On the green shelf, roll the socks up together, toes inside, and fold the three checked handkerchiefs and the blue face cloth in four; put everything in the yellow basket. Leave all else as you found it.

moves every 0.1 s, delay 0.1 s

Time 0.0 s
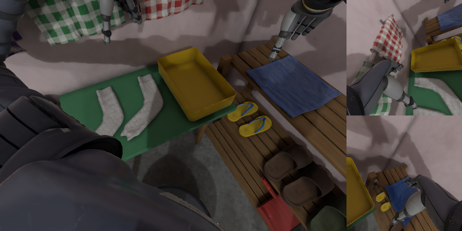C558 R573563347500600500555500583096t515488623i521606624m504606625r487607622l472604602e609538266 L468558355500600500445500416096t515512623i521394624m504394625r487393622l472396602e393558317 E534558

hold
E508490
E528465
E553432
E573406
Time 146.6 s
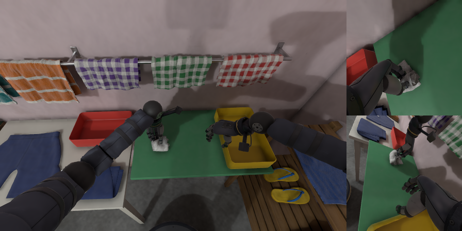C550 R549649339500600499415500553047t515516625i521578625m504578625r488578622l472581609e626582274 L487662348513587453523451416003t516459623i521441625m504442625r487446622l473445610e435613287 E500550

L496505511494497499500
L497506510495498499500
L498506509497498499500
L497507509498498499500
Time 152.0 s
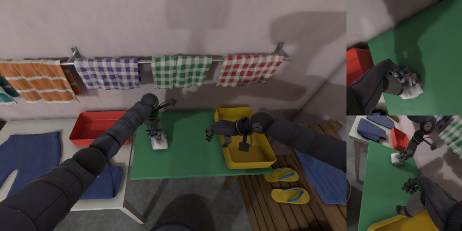C550 R549649339500600499415500553047t515516625i521578625m504578625r488578622l472581609e626582274 L484668357520580443527440425003t516459623i521441625m504442625r487446622l473445610e442607295 E500550

L500501501503500501500
L500501502505500502500t500489496i499508498m500504499r500499500l500499500
L499501502506500502500t499500500i500502500m500500499r500495500l500495500
L499501502506500502500t499507501i500499500m500498500r500493500l499492500
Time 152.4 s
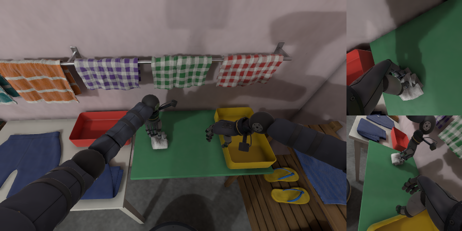C550 R549649339500600499415500553047t515516625i521578625m504578625r488578622l472581609e626582274 L484668358518583448528445421003t516460623i521441625m504442625r487446622l473444610e441608294 E500550

L499502502507500503500t499509501i500497500m500496500r500493500l500494499
L499502502508500503500t499510501i500495500m500495501r500494500l500494500
L500501502508500503500t500508500l500496500
L500500502509500503500t500508500i500496500m500496500r500496500l500495500e492503495
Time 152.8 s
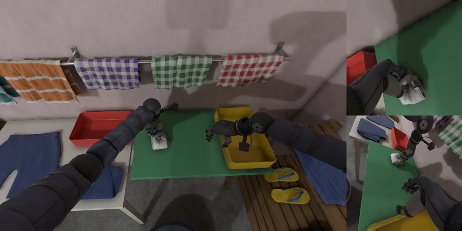C550 R549649339500600499415500553047t515516625i521578625m504578625r488578622l472581609e626582274 L483669359514589457530455416017t515470624i521437625m504437625r487437622l473436609e439610291 E500550

L500500501510500503500t500507500i500497500r500497500l500496500
L499500501510500503500t500507500i500496500m500496500r500495500l500495500
L499500502510500503500t500506500i500496500m500496500r500495500l500495500
L499500502510500504500t501506500i500496500m500495500r500495500l500495500
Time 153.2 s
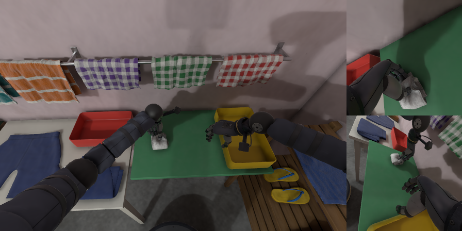C550 R549649339500600499415500553047t515516625i521578625m504578625r488578622l472581609e626582274 L483669360510595471532470410030t515478624i521433625m504433625r487432622l473430609e436612289 E500550

L500500501510500504500t501506500i500495500m500495500r500496500l500495500
L500499501510500503500t501505500i500496500m500496500r500496500l500496500
L499499501509500503500t500505500i500495500m500495500r500495500l500495500
L499500501509500503500t500504500i500496500
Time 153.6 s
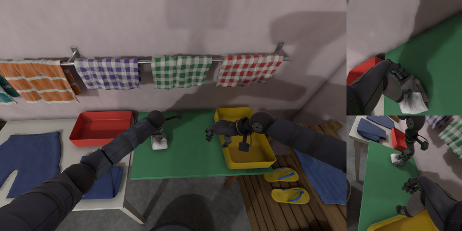C550 R549649339500600499415500553047t515516625i521578625m504578625r488578622l472581609e626582274 L483669362504599486533486407042t515484624i521428625m504427625r487427622l473425609e434614286 E500550

L499500502509500503500t500504500i500496500m500496500r500496500l500496500
L499500501507500502500
L500500501505500502500t501501500
Lt501499500
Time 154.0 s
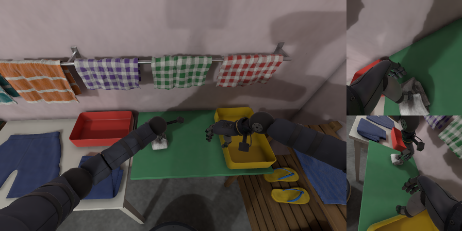C550 R549649339500600499415500553047t515516625i521578625m504578625r488578622l472581609e626582274 L482669363501600498533498406050t515488624i521423625m504423625r487422622l473420609e432616283 E500550

L500500500501500500500t501498500
Lt500497500
hold
Lt500497500
hold
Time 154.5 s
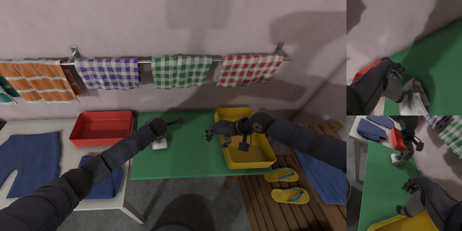C550 R549649339500600499415500553047t515516625i521578625m504578625r488578622l472581609e626582274 L482668363500600499533499406047t515485624i521423625m504423625r487422622l473420609e432616283 E500550

Lt500497500
L500500500
L500499500
L500497500501500500500
L500496500
L500496499501500501500
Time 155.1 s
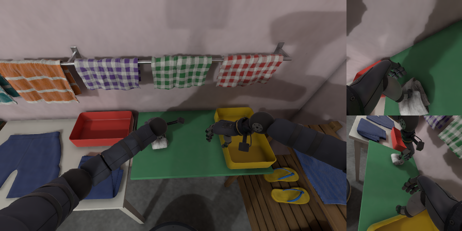C550 R549649339500600499415500553047t515516625i521578625m504578625r488578622l472581609e626582274 L482668363500600500533500406046t515483624i521423625m504423625r487422622l473420609e432616283 E500550

L500495499
L500495499501500500500
L500496500t500500501
L500496500t500501500
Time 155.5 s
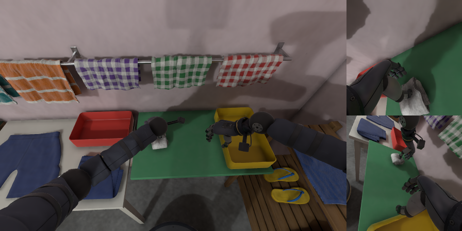C550 R549649339500600499415500553047t515516625i521578625m504578625r488578622l472581609e626582274 L482666362499600501533502406045t515483624i521423625m504423625r487422622l473420609e432616283 E500550

L501495499501500500500
L500495499
L500496499
L500496500501500501500
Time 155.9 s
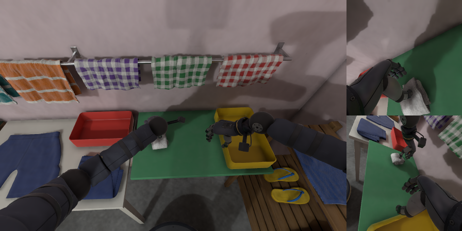C550 R549649339500600499415500553047t515516625i521578625m504578625r488578622l472581609e626582274 L482664362499600502533502406046t515484624i521423625m504423625r487422622l473420609e431616282 E500550

L500496500
L500496499
hold
L500499500
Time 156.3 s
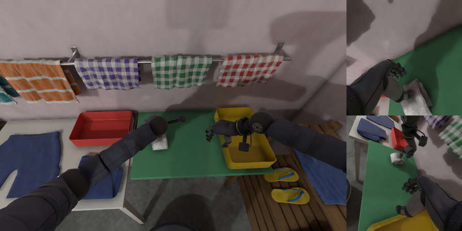C550 R549649339500600499415500553047t515516625i521578625m504578625r488578622l472581609e626582274 L482662362498600503533504406046t515484624i521423625m504423625r487422622l473420609e431616282 E500550

hold
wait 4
L500498499
L500496499
L499494499
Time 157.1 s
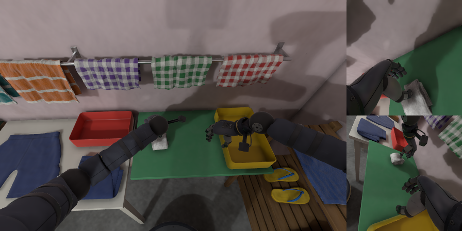C550 R549649339500600499415500553047t515516625i521578625m504578625r488578622l472581609e626582274 L483661362498600503533504406046t515484624i521423625m504423625r487422622l473420609e431616283 E500550

L500492498e496497503
L499491498
L498491497
L495490496500502500500
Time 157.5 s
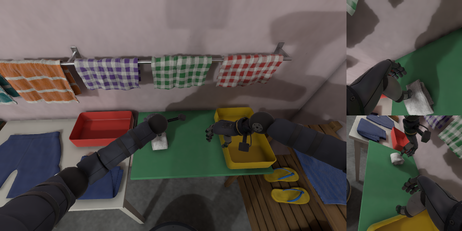C550 R549649339500600499415500553047t515516625i521578625m504578625r488578622l472581609e626582274 L482658361498600503533504406046t515484624i521423625m504423625r487422622l473420609e430615283 E500550

L491490496500504500500
L486490495499509499500
L482489493498514499500
L479489492498516499500
